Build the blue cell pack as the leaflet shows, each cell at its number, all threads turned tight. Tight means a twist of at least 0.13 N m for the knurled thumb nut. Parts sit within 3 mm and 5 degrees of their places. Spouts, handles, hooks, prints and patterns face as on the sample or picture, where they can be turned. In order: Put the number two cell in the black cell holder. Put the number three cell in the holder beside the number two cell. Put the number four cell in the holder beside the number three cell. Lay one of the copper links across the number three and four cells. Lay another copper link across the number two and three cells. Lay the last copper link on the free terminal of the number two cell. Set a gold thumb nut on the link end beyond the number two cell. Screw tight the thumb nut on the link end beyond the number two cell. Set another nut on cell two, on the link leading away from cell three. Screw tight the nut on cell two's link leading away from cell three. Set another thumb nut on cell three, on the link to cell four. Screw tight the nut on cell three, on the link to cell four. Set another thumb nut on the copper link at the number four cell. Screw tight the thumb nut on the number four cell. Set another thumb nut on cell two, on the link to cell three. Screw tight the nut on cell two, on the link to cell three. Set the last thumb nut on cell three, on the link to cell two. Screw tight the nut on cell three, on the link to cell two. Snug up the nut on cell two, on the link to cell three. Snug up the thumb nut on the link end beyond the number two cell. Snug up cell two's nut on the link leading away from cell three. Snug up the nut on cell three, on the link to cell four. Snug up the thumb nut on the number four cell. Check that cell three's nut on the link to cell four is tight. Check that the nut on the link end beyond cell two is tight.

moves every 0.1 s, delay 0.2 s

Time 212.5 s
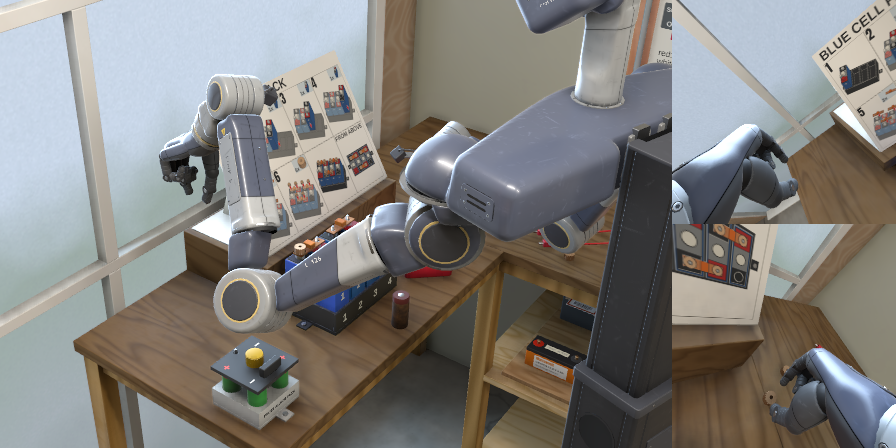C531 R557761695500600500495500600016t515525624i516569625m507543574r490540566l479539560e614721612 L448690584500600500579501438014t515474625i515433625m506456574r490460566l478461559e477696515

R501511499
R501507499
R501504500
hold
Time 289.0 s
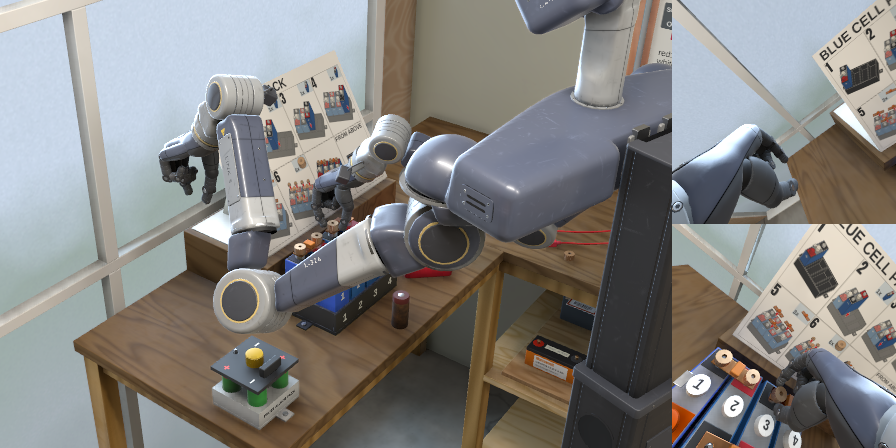C531 R504735633500600500420500559011t507528624i525563626m507545569r490542561l478540556e596716609 L447690584500600500579501438014t515474625i515433625m506456574r490460566l478461559e477696515

Rt509513498i493487496
Rt511508499i494490497
hold
Rt510508498i494491496
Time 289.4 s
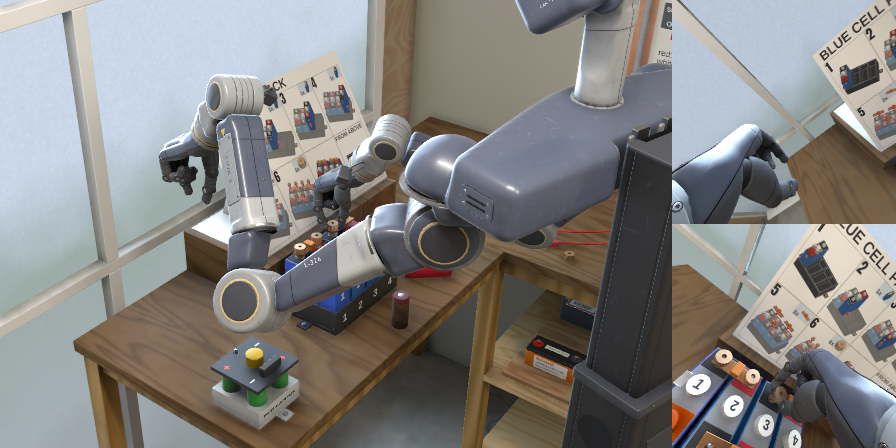C531 R504735633500600500420500560000t504536624i528556626m507545569r490542561l478540556e596716609 L447690584500600500579501438014t515474625i515433625m506456574r490460566l478461559e477696515

Rt511509497
Ri494490495
R502500500t511511496i494489495
hold
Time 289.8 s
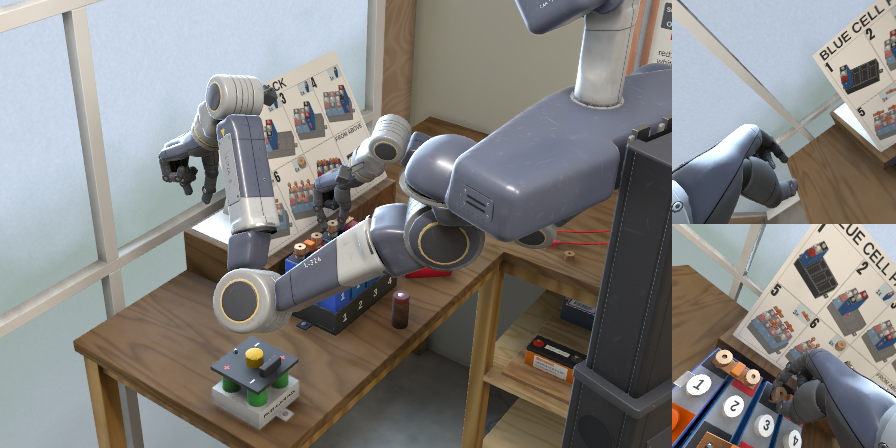C531 R504734633500600500420500559003t507533625i525558626m507545569r490542561l478540556e596716609 L447690584500600500579501438014t515474625i515433625m506456574r490460566l478461559e477696515

Rt509514495i496488495
Ri498487496
Rt501500500i497500500
Rt500497500i498503500
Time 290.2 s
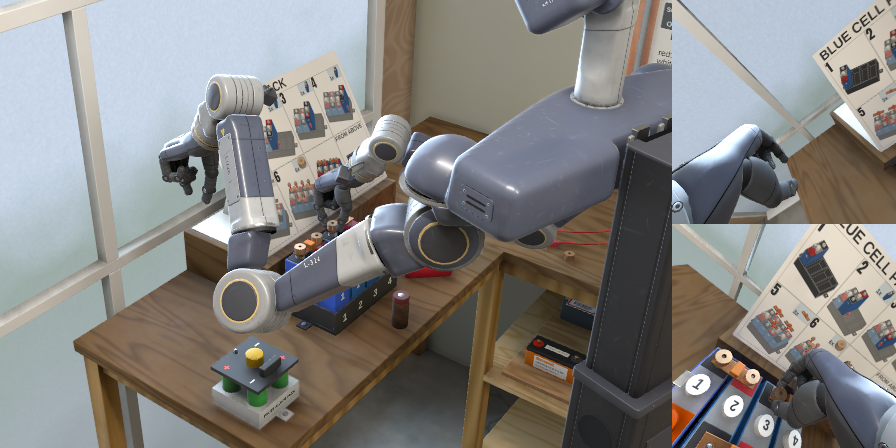C531 R504735633500600500420500560007t516531625i518561626m507545569r490542561l478540556e596716609 L447690584500600500579501438014t515474625i515433625m506456574r490460566l478461559e477696515

Rt499495500i499504500
Rt496497499i502503499
Rt491499500i508501500
Rt486504500i512497500
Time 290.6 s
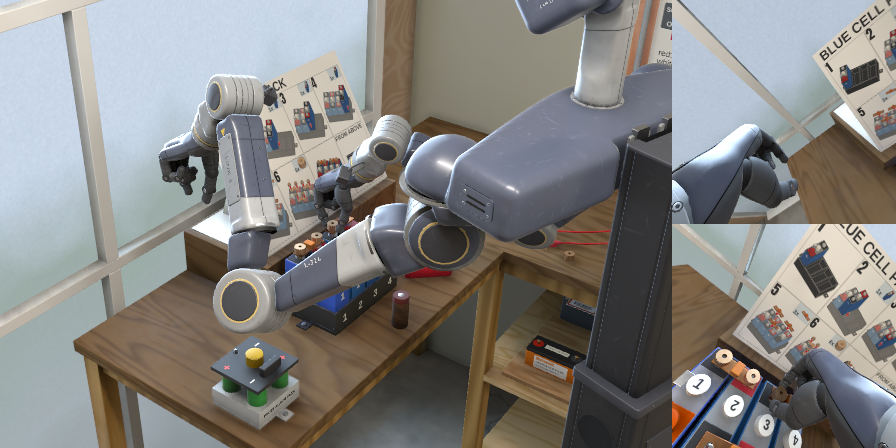C531 R504735633500600500420500559011t517529625i515563626m507545569r490542561l478540556e596716609 L447690584500600500579501438014t515474625i515433625m506456574r490460566l478461559e477696515

Rt487506500i513494500
Rt493508499i507492499
Rt502510499i500490498
Rt509512499i494488497
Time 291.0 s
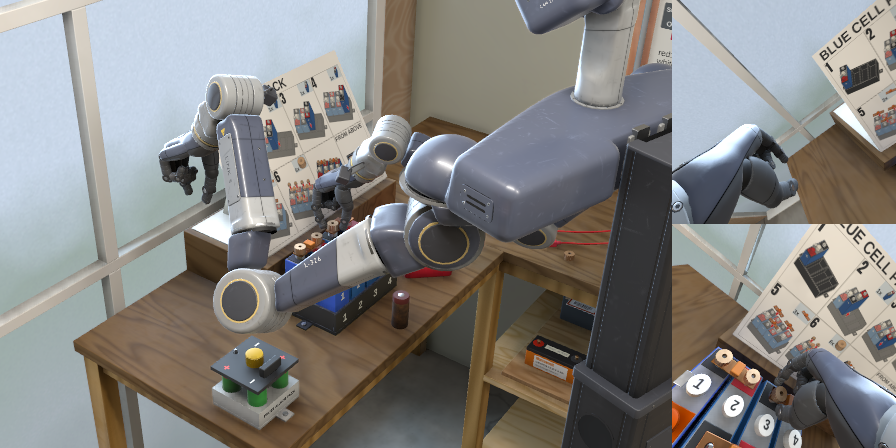C531 R504735633500600500420500559009t504530625i527562626m507545569r490542561l478540556e596716609 L447690584500600500579501438014t515474625i515433625m506456574r490460566l478461559e477696515

Rt510512498i493488496
Rt510507499i494491497
Rt510507499i495492497
Rt511507498i495491496
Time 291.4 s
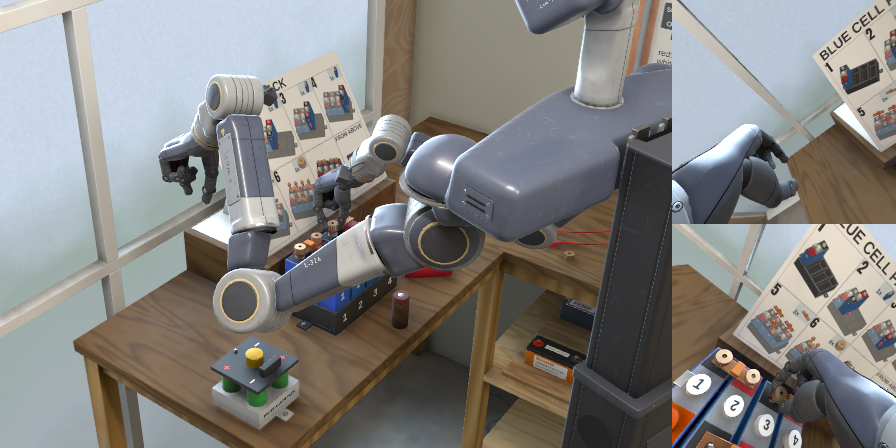C531 R504735633500600500420500559000t505536624i527556625m507545569r490542561l478540556e596716609 L447690584500600500579501438014t515474625i515433625m506456574r490460566l478461559e477696515

Rt511509497i495491496
Rt511510496i495490495
Rt511511496i495489495
Ri495488496
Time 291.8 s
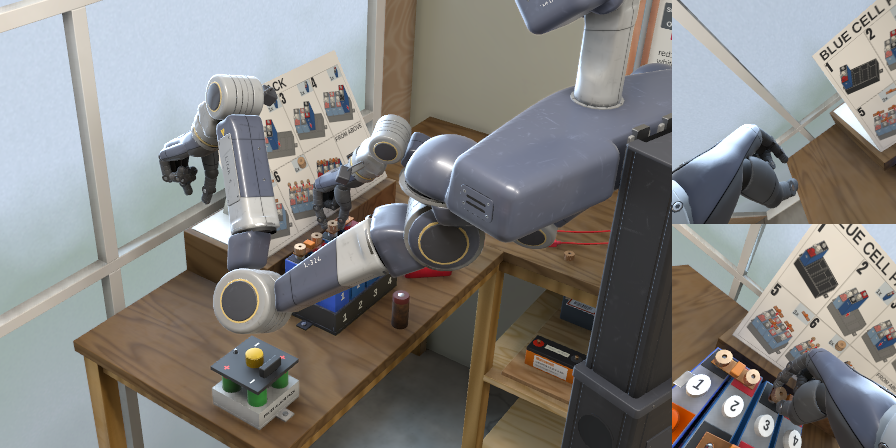C531 R504735633500600500420500559003t508533625i524558626m507545569r490542561l478540556e596716609 L447690584500600500579501438014t515474625i515433625m506456574r490460566l478461559e477696515

Rt509513496
Ri499487496
Rt502498500i499502500
Rt500495500i499504500
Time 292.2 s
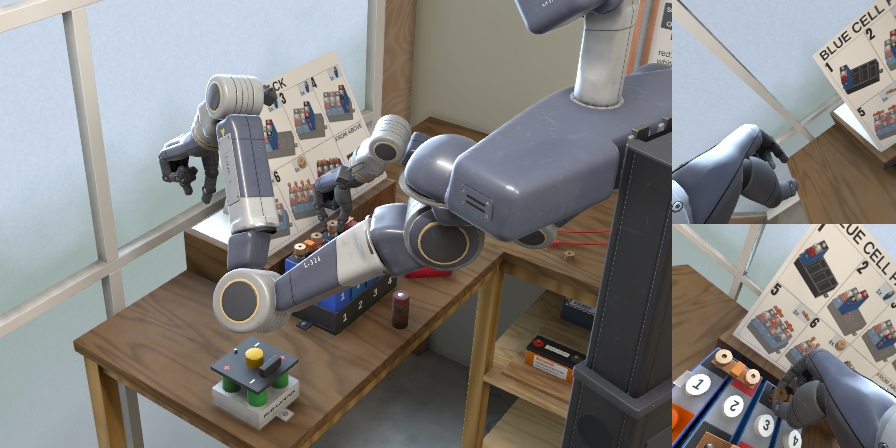C531 R504735633500600500420500559007t515531625i516561626m507545569r490542561l478540556e596716609 L447690584500600500579501438014t515474625i515433625m506456574r490460566l478461559e477696515

Rt498495499i500504499
Rt493498499i505502499
Rt488502500i511498500
Rt486506500i514495500
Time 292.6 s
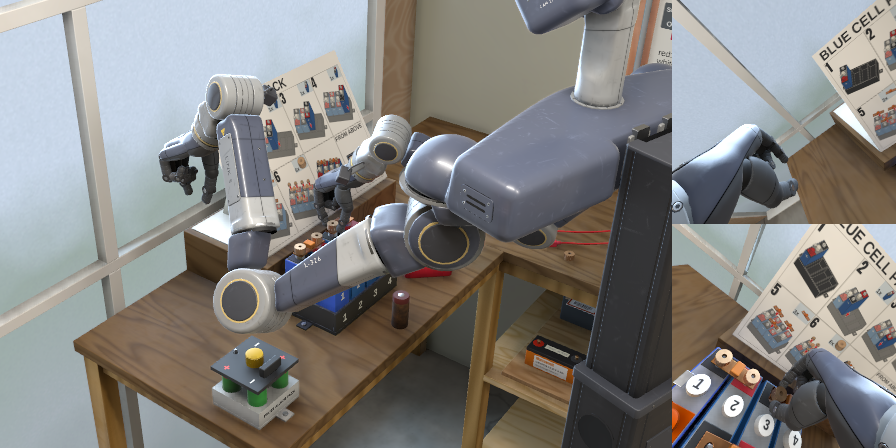C531 R504735633500600500420500559012t517527624i515564626m507545569r490542561l478540556e596716609 L447690584500600500579501438014t515474625i515433625m506456574r490460566l478461559e477696515

Rt490508500i510493500
Rt498509500i502492499
Rt506511499i495489498
Rt510512498i493487496
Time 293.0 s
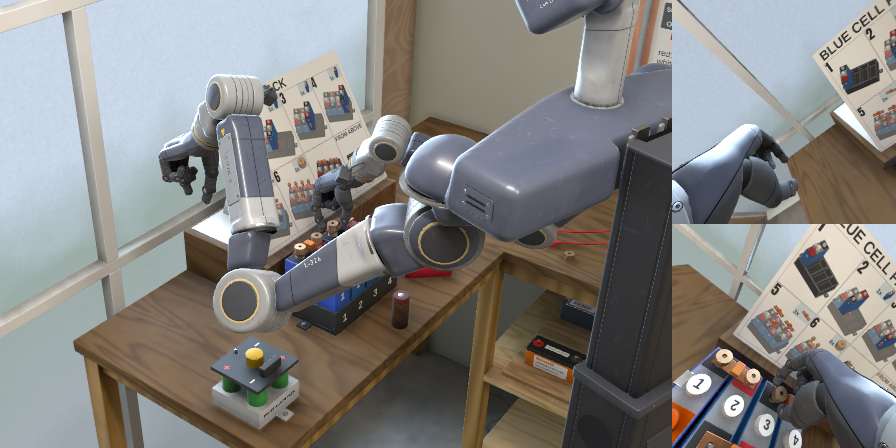C531 R504735633500600500420500559006t503531624i529560626m507545569r490542561l478540556e596716609 L447690584500600500579501438014t515474625i515433625m506456574r490460566l478461559e477696515

Rt511508499i495490497
Ri495491497
Rt511508498i495491496
Rt511508497i494490495
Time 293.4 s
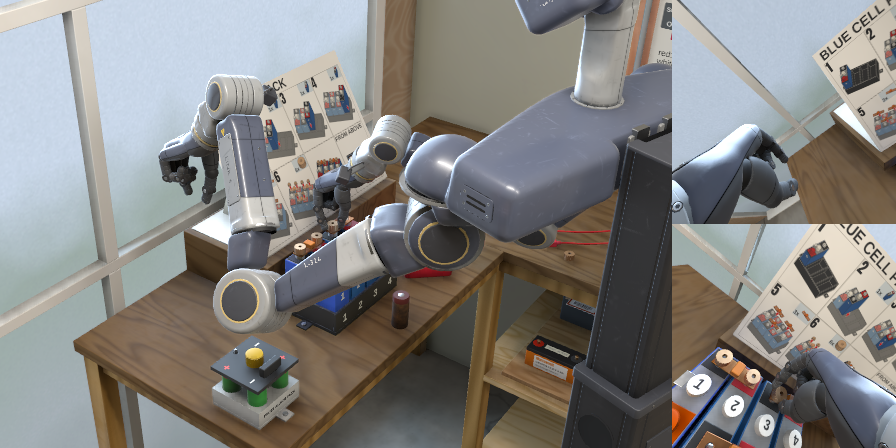C531 R504735633500600500420500560000t505536624i527556626m507545569r490542561l478540556e596716609 L447690584500600500579501438014t515474625i515433625m506456574r490460566l478461559e477696515

Rt511509496i494490495
Rt511510496i494489495
Rt511512496i495489496
hold
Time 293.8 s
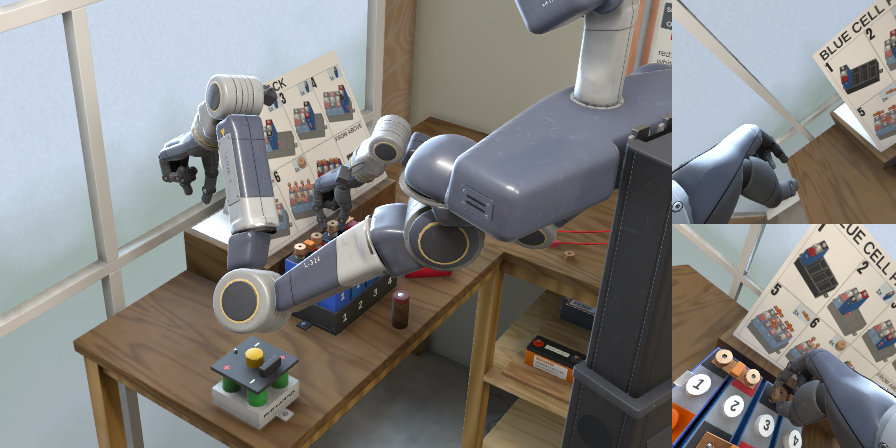C531 R504735633500600500420500559004t508533624i523559626m507545569r490542561l478540556e596716609 L447690584500600500579501438014t515474625i515433625m506456574r490460566l478461559e477696515

Rt508514496i498487496
Rt503499500i498500500
Rt501496500i498503500
Rt500495500i500504500
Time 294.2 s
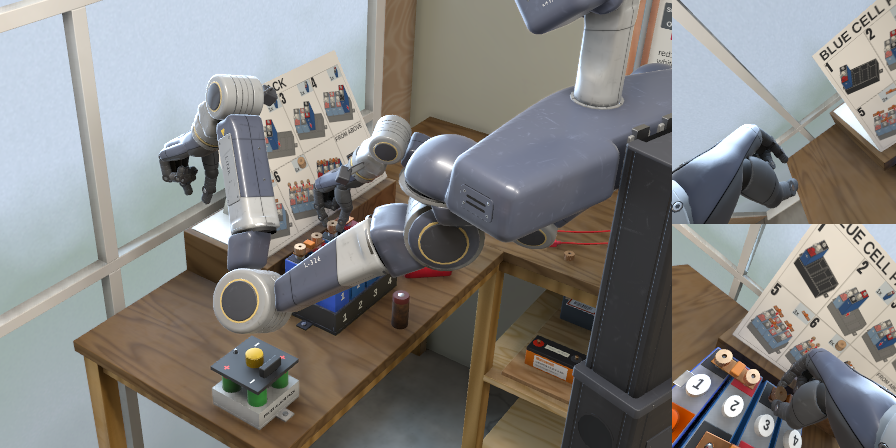C531 R504735633500600500420500559007t516531625i517561626m507545569r490542561l478540556e596716609 L447690584500600500579501438014t515474625i515433625m506456574r490460566l478461559e477696515

Rt496497499i504503499
Rt490500500i509500500
Rt486505500i513496500
R501500500t487507500i511494500
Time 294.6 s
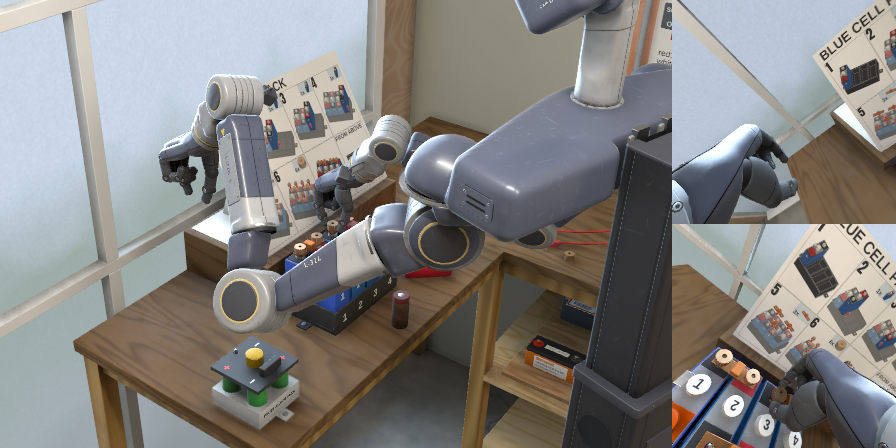C531 R504735633500600500420500559013t516527624i516565626m507545569r490542561l478540556e596716609 L447690584500600500579501438014t515474625i515433625m506456574r490460566l478461559e477696515

Rt495509500i505492499
Rt504511499i498490498
Rt510513498i494487496
Rt511508499i494490497
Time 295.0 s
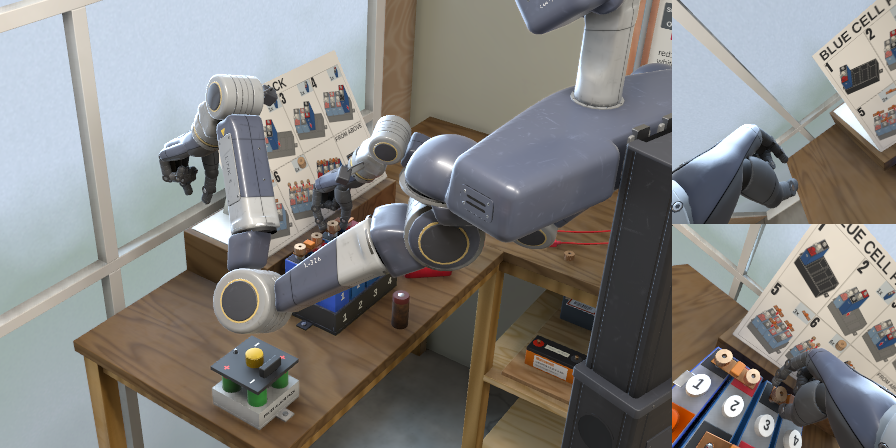C531 R504735633500600500420500560005t502533624i529559626m507545569r490542561l478540556e596716609 L447690584500600500579501438014t515474625i515433625m506456574r490460566l478461559e477696515

hold
Rt510508499i494491497
Rt511508497
Rt511509497i494490496
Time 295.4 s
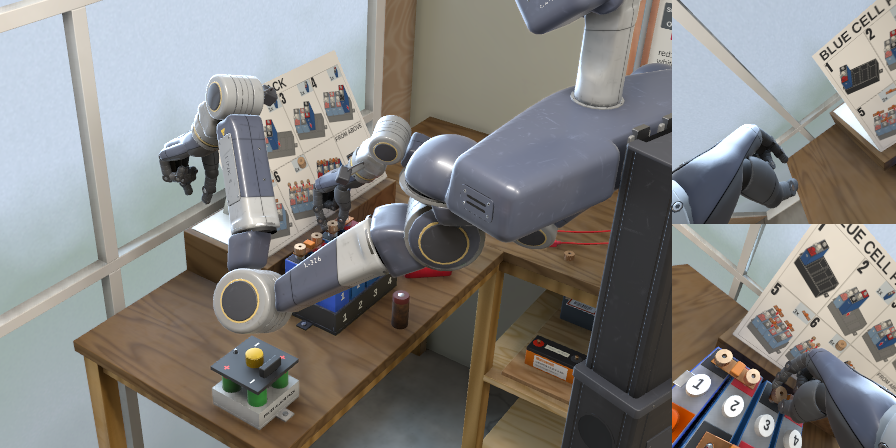C531 R504735633500600500420500560001t505535625i527557626m507545569r490542561l478540556e596716609 L447690584500600500579501438014t515474625i515433625m506456574r490460566l478461559e477696515

Rt512510496i495490495
Rt511512496i495489495
Rt510513496
Ri498487496
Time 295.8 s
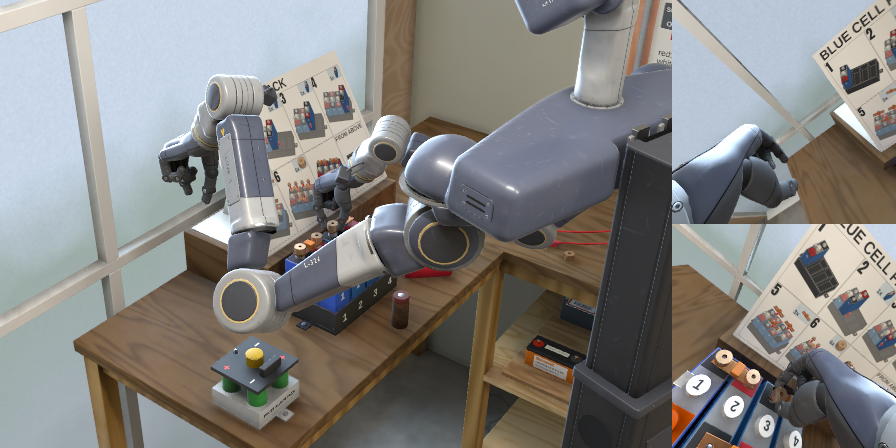C531 R504735633500600500420500559006t510532625i522559626m507545569r490542561l478540556e596716609 L447690584500600500579501438014t515474625i515433625m506456574r490460566l478461559e477696515

Rt504500500i497500500
Rt502498500i497503500
Rt501496499i498504499
Rt498497499i501503499
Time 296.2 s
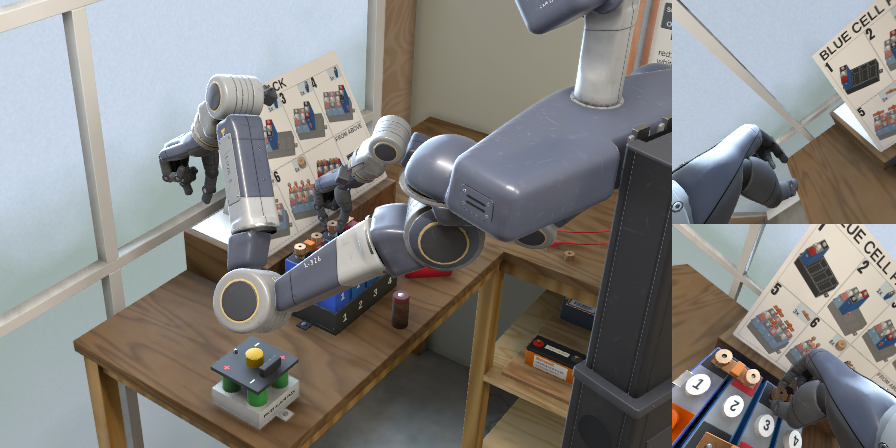C531 R504735633500600500420500559008t516531625i517561626m507545569r490542561l478540556e596716609 L447690584500600500579501438014t515474625i515433625m506456574r490460566l478461559e477696515

Rt493499500i507501500
Rt487503500i512498500
Rt486506500i513494500
Rt491508500i508493500
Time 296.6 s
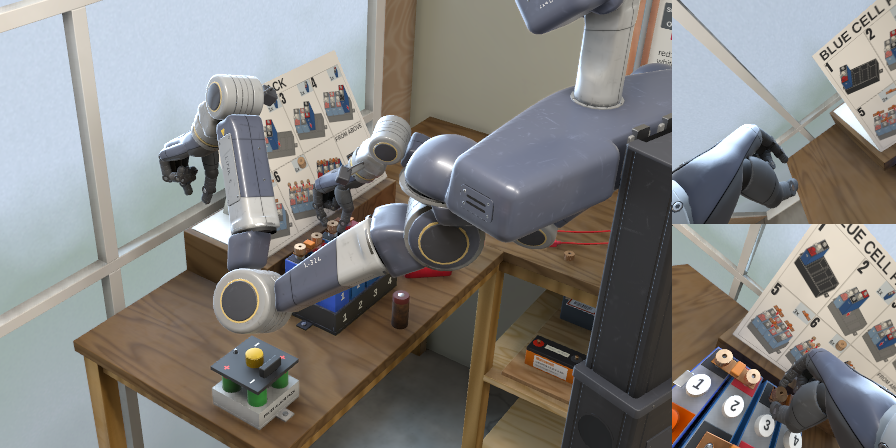C531 R504735633500600500420500559013t515527624i517565625m507545569r490542561l478541556e596716609 L447690584500600500579501438014t515474625i515433625m506456574r490460566l478461559e477696515

Rt501509499i501491499
Rt508512498i495488497
Rt510513498i493487496
Rt510508499i494491497
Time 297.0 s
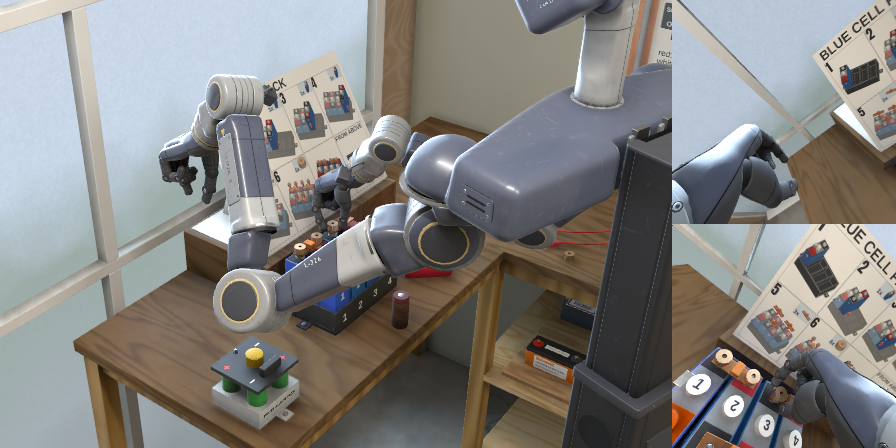C531 R504735633500600500420500559002t502534625i529558626m507545569r490542561l478540556e596716609 L447690584500600500579501438014t515474625i515433625m506456574r490460566l478461559e477696515

Rt511507499
Ri495491496
Rt512509497i495491496
Ri494490496
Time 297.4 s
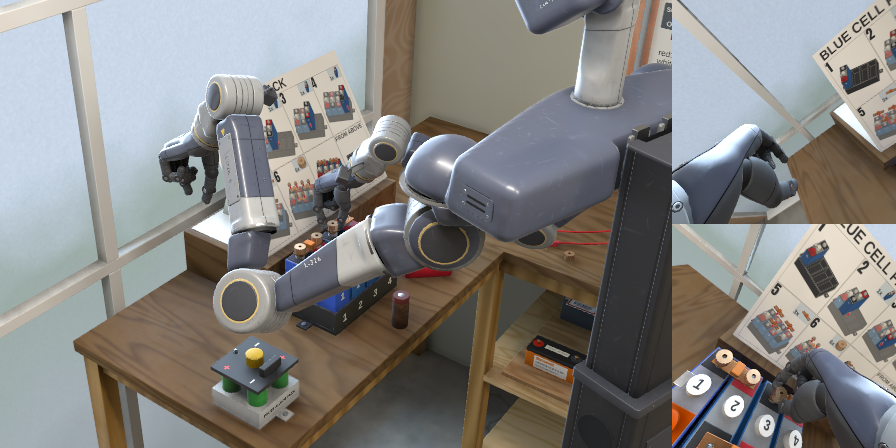C531 R504735633500600500420500559001t505535625i526557626m507545569r490542561l478540556e596716609 L447690584500600500579501438014t515474625i515433625m506456574r490460566l478461559e477696515

Rt512511496
Ri496488496
Rt510513495i497488495
hold
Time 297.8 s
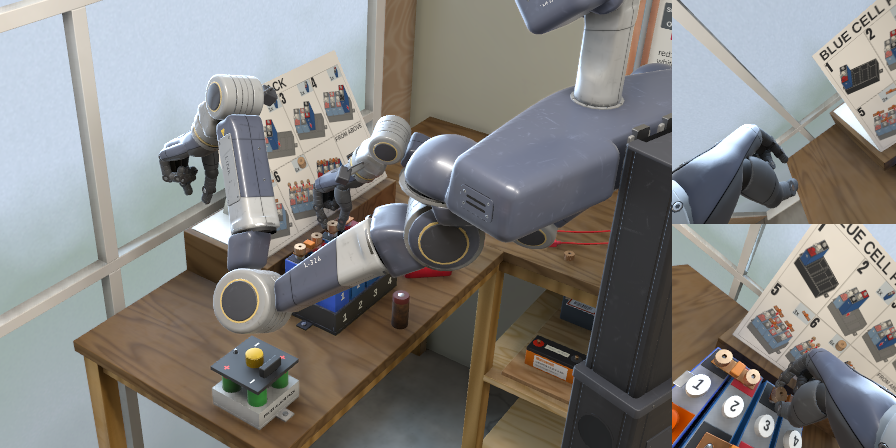C531 R504735633500600500420500559006t510532625i521560626m507545569r490542561l478540556e596716609 L447690584500600500579501438014t515474625i515433625m506456574r490460566l478461559e477696515

Rt503499499i497502499
Rt501496500i499504500
Rt499496500i500504500
Rt495498500i505502500
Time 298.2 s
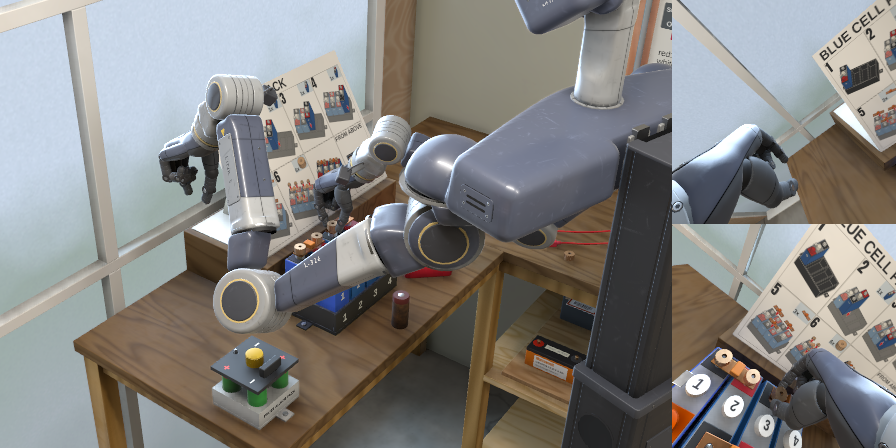C531 R504735633500600500420500559008t517530624i516561626m507545570r490542561l478540556e596716609 L447690584500600500579501438014t515474625i515433625m506456574r490460566l478461559e477696515

Rt489501500i510499500
Rt486505500i513495500
Rt489507500i510493500
Rt496509500i503492499
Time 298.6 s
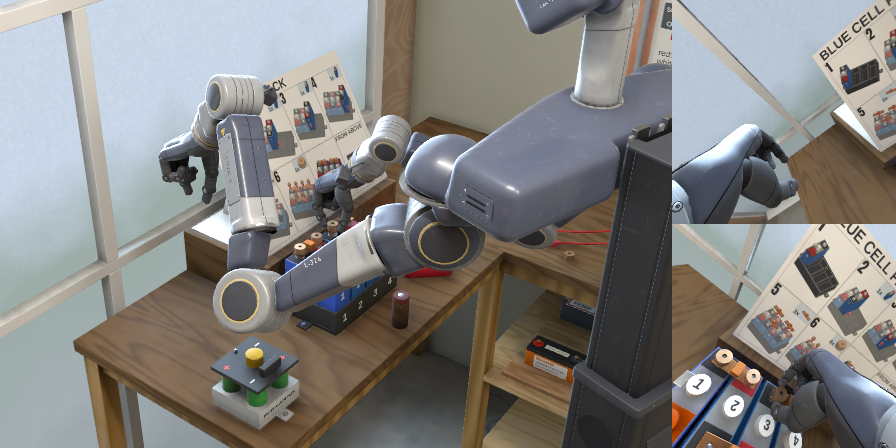C531 R504735633500600500420500559013t512527624i520564626m507545569r490542561l478540556e596716609 L447690584500600500579501438014t515474625i515433625m506456574r490460566l478461559e477696515

Rt505511499i497489498
Rt509513498i493488496
Rt511508499i494490497
hold
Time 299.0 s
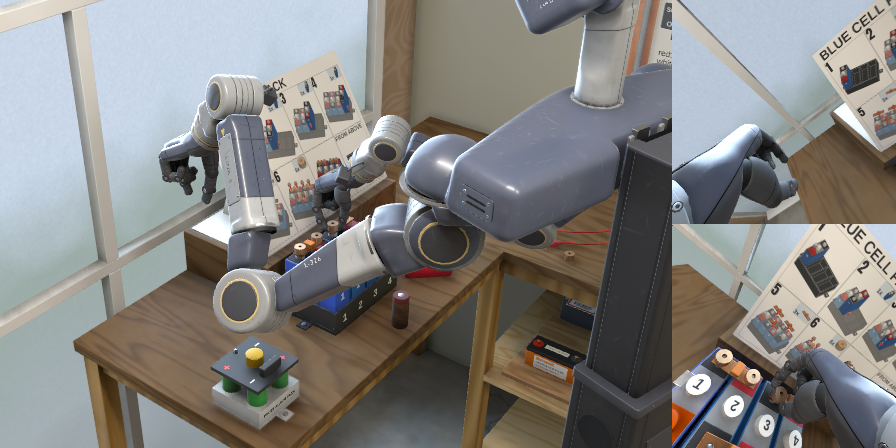C531 R504735633500600500420500559001t503535624i529556625m507545569r490542561l478540556e596716609 L447690584500600500579501438014t515474625i515433625m506456574r490460566l478461559e477696515

Rt511508498i495491496
Rt511509498
Rt511509497i494490496
Rt512511496i495490495
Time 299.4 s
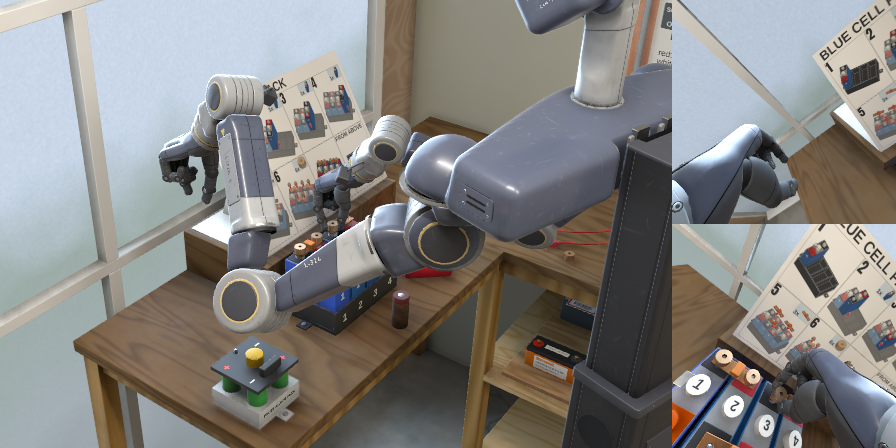C531 R504735633500600500420500559002t506534625i526557626m507545569r490542561l478540556e596716609 L447690584500600500579501438014t515474625i515433625m506456574r490460566l478461559e477696515

Ri495489496
Rt510513495i496488495
Rt509514496i498487496
Rt504500500i498500500
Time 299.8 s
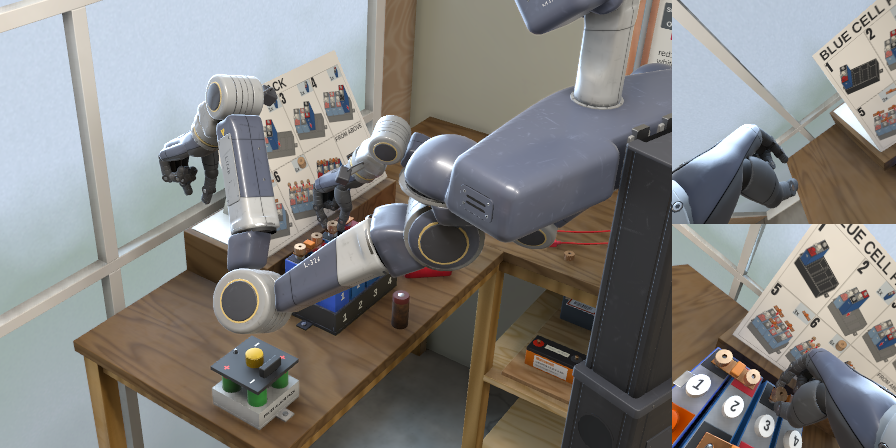C531 R504735633500600500420500559006t512531625i520560626m507545569r490542561l478540556e596716609 L447690584500600500579501438014t515474625i515433625m506456574r490460566l478461559e477696515

Rt501497500i499503500
Rt500496500i499504500
Rt497497499i502503499
Rt491500500i508501500
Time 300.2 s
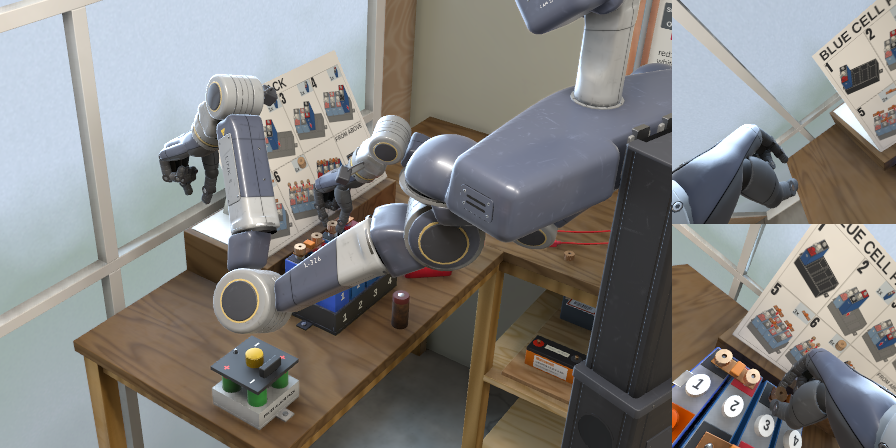C531 R504735633500600500420500559009t517529625i515562626m507545569r490542561l478540556e596716609 L447690584500600500579501438014t515474625i515433625m506456574r490460566l478461559e477696515

Rt487504500i513497500
Rt487507500i513494500
Rt493508499i507492499
Rt502510499i499490498
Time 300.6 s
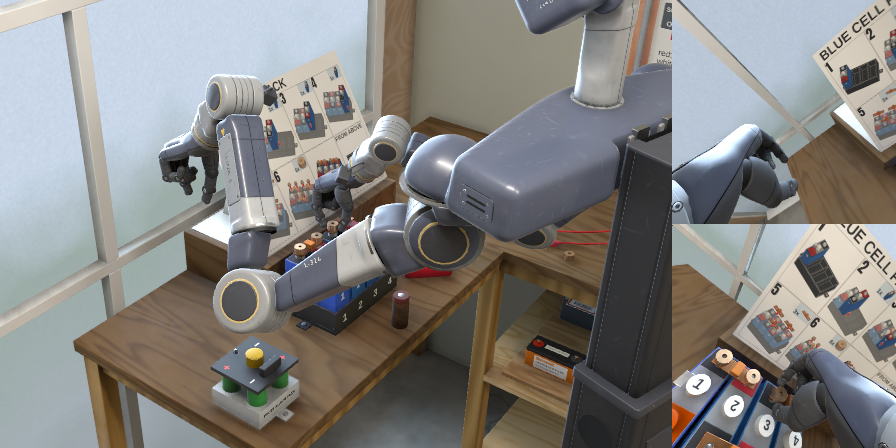C531 R504735633500600500420500559012t509528625i523564626m507545569r490542561l478540556e596716609 L447690584500600500579501438014t515474625i515433625m506456574r490460566l478461559e477696515

Rt508512499i493488497
Rt510512498i493488496
Rt511508499i495491497
hold
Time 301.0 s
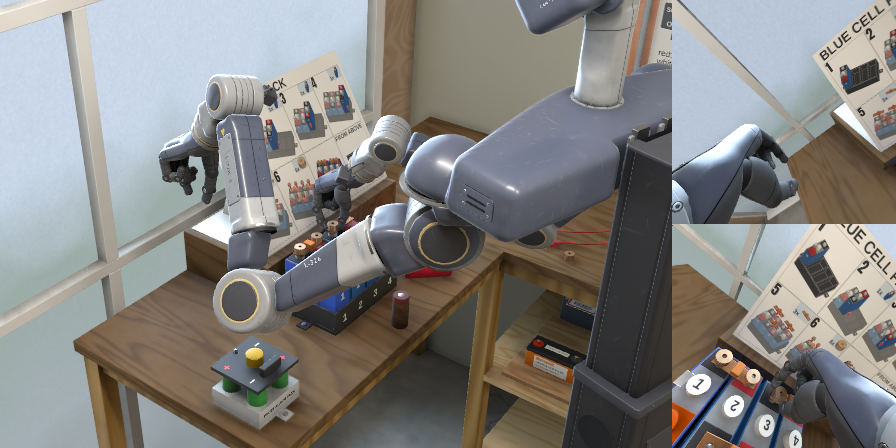C531 R504735633500600500420500560000t504535624i528556625m507545569r490542561l478541556e596716609 L447690584500600500579501438014t515474625i515433625m506456574r490460566l478461559e477696515

Rt511508498i495491496
Rt511509497i494491496
Rt512510496i494490495
Rt512511496i494489495
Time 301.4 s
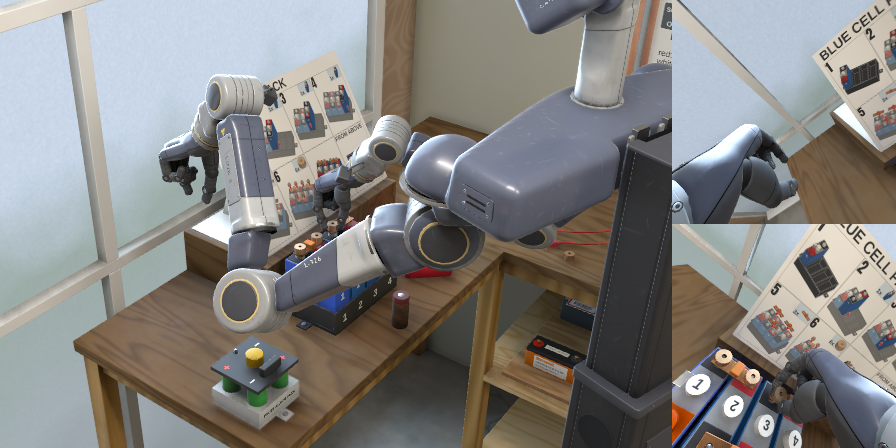C531 R504735633500600500420500560002t506534625i526557626m507545569r490542561l478540556e596716609 L447690584500600500579501438014t515474625i515433625m506456574r490460566l478461559e477696515

Rt511512496
Ri497488496
Rt508514496i499487496
Rt503499499i498502500
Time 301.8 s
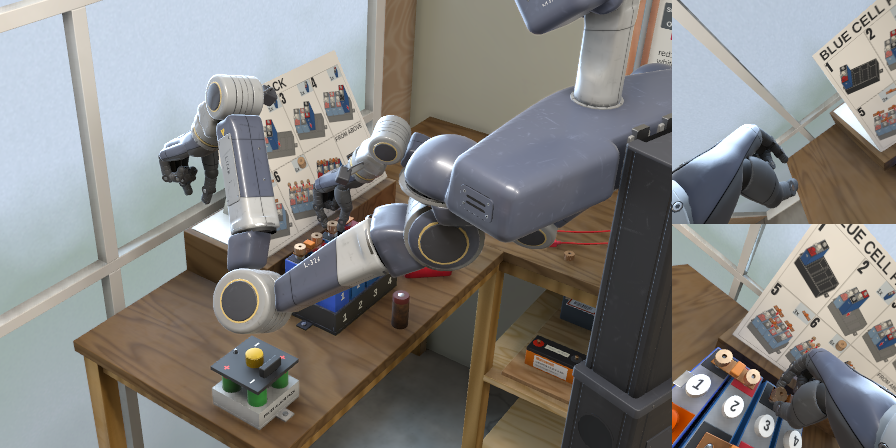C531 R504735633500600500420500559006t511531625i520560626m507545569r490542561l478540556e596716609 L447690584500600500579501438014t515474625i515433625m506456574r490460566l478461559e477696515

Rt502496500i498505500
Rt498496500i500504500
Rt493498500i505502500
Rt488502500i511498500
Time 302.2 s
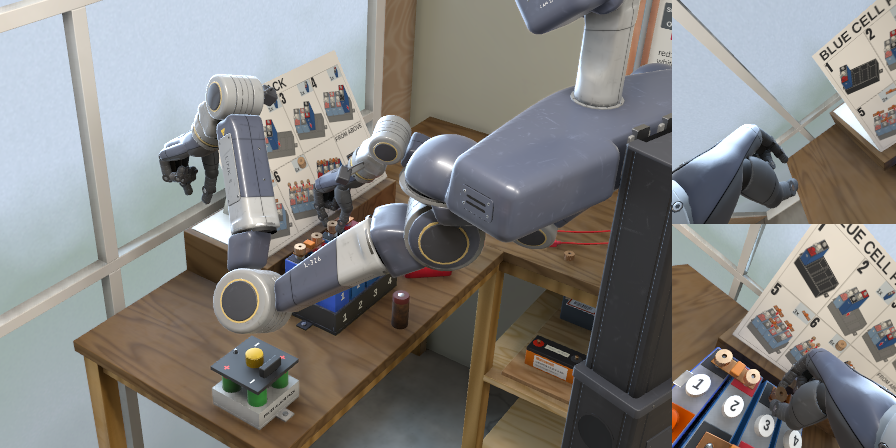C531 R504735633500600500420500559010t517529624i516563626m507545570r490542561l478540556e596716609 L447690584500600500579501438014t515474625i515433625m506456574r490460566l478461559e477696515

Rt486506500i514495500
Rt490507500i510493500
Rt498509500i502491499
Rt506511498i495488497
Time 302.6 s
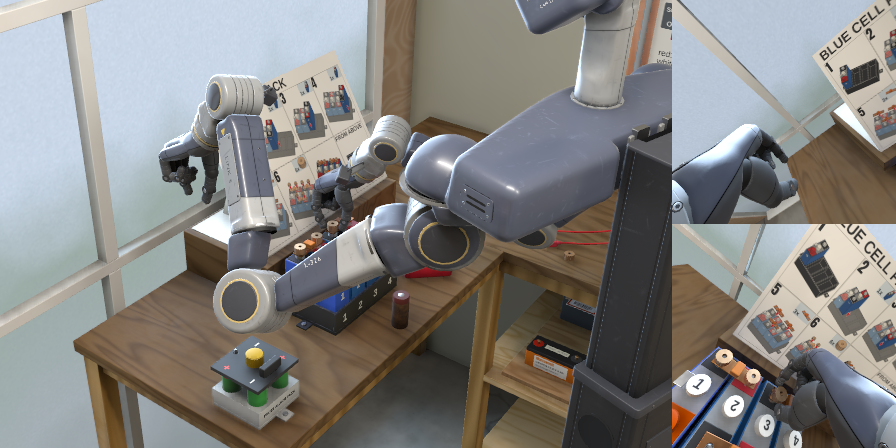C531 R504735633500600500420500559010t506529625i526563626m507545569r490542561l478540556e596716609 L447690584500600500579501438014t515474625i515433625m506456574r490460566l478461559e477696515

Rt510513498i493487496
Rt511508499i494491497
Rt511508499
Rt511508498i495491496
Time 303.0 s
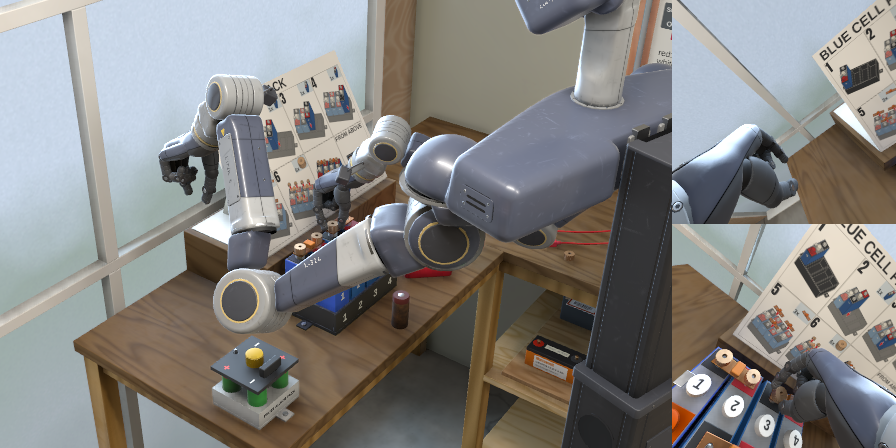C531 R504735633500600500420500559000t504536624i528556626m507545569r490542561l478540556e596716609 L447690584500600500579501438014t515474625i515433625m506456574r490460566l478461559e477696515

Rt511509497i495491496
Rt511510496i494490495
Rt511511496i494490495
Rt511512496i495489495
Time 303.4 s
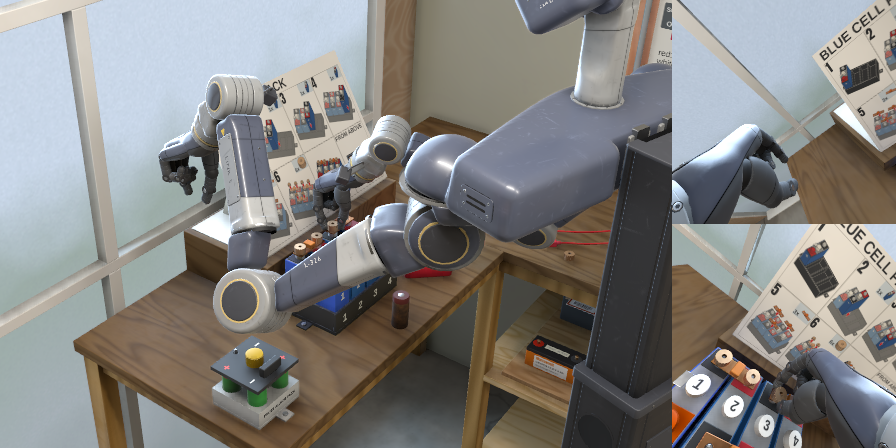C531 R504735633500600500420500559002t506534625i525557626m507545569r490542561l478541556e596716609 L447690584500600500579501438014t515474625i515433625m506456574r490460566l478461559e477696515

Rt510513496i497488496
hold
Rt503500499i498501500
Rt501496500i498504500
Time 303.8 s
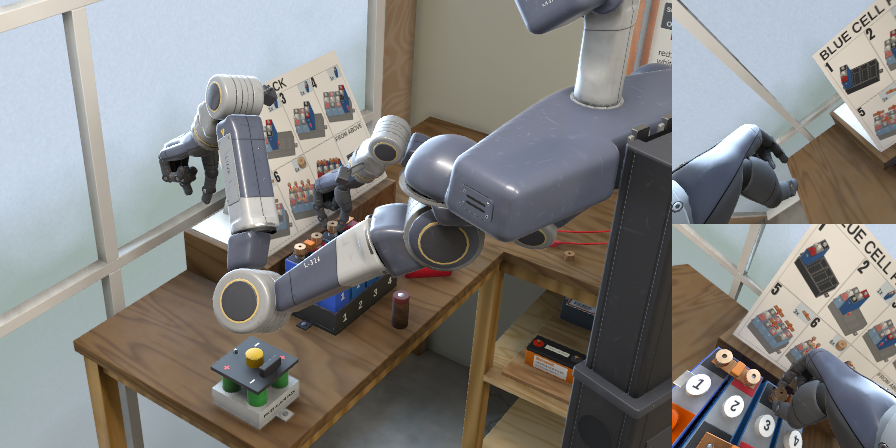C531 R504735633500600500420500559007t514531625i517561626m507545569r490542561l478540556e596716609 L447690584500600500579501438014t515474625i515433625m506456574r490460566l478461559e477696515

hold
Rt496497500i503503500
Rt490500500i509500500
Rt486504500i513496500
